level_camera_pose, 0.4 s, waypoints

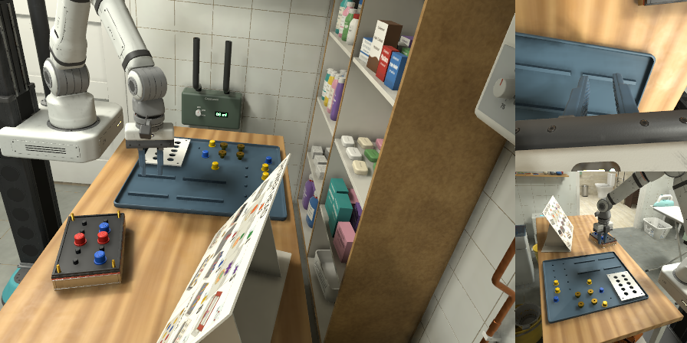R -219 501 828, 0 100 -1, -97 0 -24, 29. Base. Camera 614, 5 50 86, 99 -10 0
R445625457500600499403500476029 B500500500

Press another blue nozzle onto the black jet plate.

R455629492500600499403500476029
